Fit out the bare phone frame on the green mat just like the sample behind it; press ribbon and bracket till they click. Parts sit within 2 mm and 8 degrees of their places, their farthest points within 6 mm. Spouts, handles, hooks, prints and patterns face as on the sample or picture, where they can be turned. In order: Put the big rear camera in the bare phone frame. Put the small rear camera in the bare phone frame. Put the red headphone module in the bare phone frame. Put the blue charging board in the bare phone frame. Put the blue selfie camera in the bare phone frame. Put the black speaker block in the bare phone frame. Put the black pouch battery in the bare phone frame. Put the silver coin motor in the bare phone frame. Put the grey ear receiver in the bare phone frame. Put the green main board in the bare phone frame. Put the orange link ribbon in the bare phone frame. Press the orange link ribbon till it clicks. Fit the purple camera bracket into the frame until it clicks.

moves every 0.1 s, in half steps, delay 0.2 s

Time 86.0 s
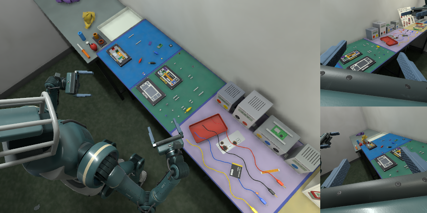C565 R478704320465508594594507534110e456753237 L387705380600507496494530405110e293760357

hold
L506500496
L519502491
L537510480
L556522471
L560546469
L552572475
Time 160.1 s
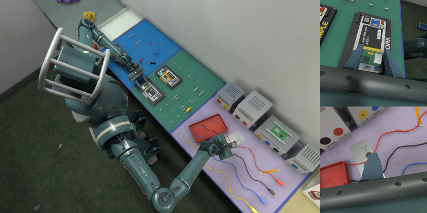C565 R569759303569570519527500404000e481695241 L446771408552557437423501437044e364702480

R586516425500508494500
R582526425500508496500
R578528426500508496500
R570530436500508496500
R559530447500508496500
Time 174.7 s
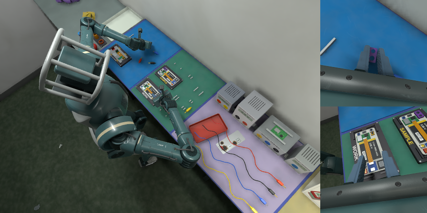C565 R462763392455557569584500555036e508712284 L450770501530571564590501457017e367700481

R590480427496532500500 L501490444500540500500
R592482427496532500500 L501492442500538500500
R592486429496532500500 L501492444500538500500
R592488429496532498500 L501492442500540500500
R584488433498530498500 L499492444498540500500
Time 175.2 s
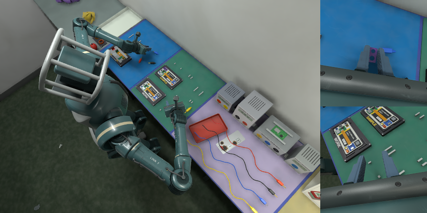C565 R488757371479559578597501525036e497703258 L450766485552571548567501426017e357698478

R576490438498526500500 L499494444498538500500
R561494451498522500500 L501496444500538500500
R548496463498516500500 L501496442500540500500
R531496476498510500500 L499496444500538500500
R519498487498506500500 L499496442500538500500
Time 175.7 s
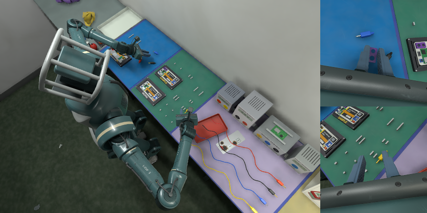C565 R508754356499561579600501501036e485699245 L451764469565571527536501407017e349696475

R508500494500504500500 L501496442500540500500
L501498442498540500500
L499498442498538500500
L499500442500538500500
L499500442500540500500
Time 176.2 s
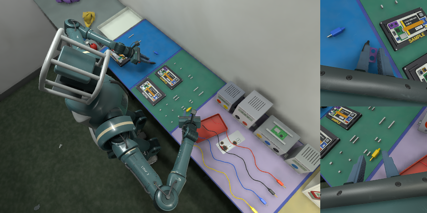C565 R512754353502561579600501497036e483698243 L451763456571571504505501400017e346695474

L499500442500540500500
L497502444500540500500
L497502444500540500500
L499504442500540500500
L499506442500540500500
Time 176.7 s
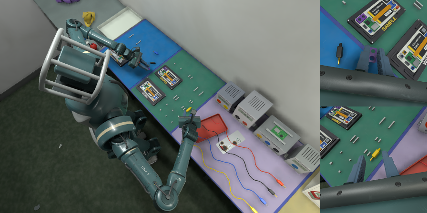C565 R511754353502561579600501497036e483698243 L450763441568571479470501405017e348696475

L497508442500540500500
L497508444500538500500
L497510448500536500500
L497512454500532500500e541510512
L498516462500526500500
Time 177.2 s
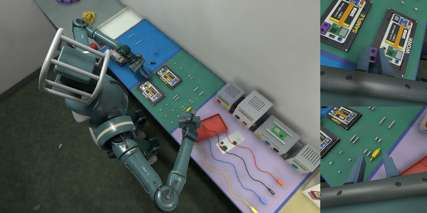C565 R511754353502561579600501497036e483698243 L450765424555571455436501423017e356699478

L500516472500520500500
L499518482500512500500
L498514492500506500500
hold
L500502500
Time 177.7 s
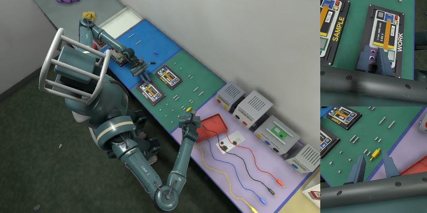C565 R511754353502561579600501497036e483698243 L450769416546571446423501436017e364702480

hold
hold
L500504500
L500506500
L500510500
L500510500
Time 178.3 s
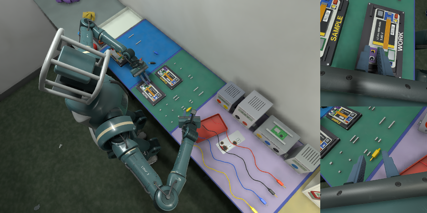C565 R511754353502561579600501497036e483698243 L450770416545571445422501437017e365702480

L500508500
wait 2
L500506500
L500508500
L500512500
L500516502
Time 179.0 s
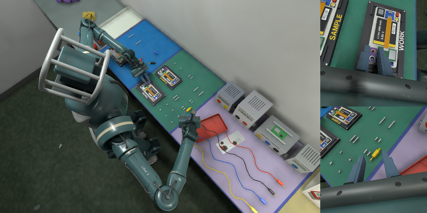C565 R511754353502561579600501497036e483698243 L450772416546570445423501437017e366703480

L500520502
L498522502
L500522502
hold
hold
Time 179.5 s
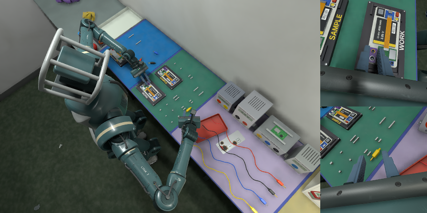C565 R511754353502561579600501497036e483698243 L450772416546569445423502437017e365703480

L500510502
L500500500504500504510
L500498500502500502505
hold
hold
